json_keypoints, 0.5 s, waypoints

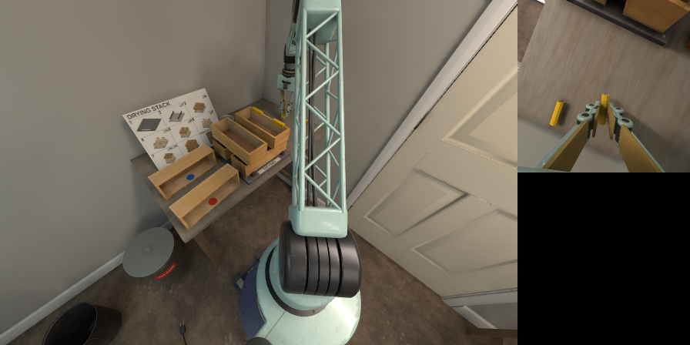R 676 -700 69, 0 0 -100, 96 28 0, 17. Base. Camera 37 156 690, 47 -45 -76, -69 -72 0
{"arm": {"points": [675.3, -699.2, 189.4, 657.9, -704.9, 69.3, 693.3, -694.5, 69.4]}, "base": [0.0, 0.0, 0.000]}

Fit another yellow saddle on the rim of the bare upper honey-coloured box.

{"arm": {"points": [674.6, -643.3, 309.4, 661.0, -651.2, 189.4, 687.7, -635.1, 189.3]}, "base": [0.3, 0.0, 0.000]}
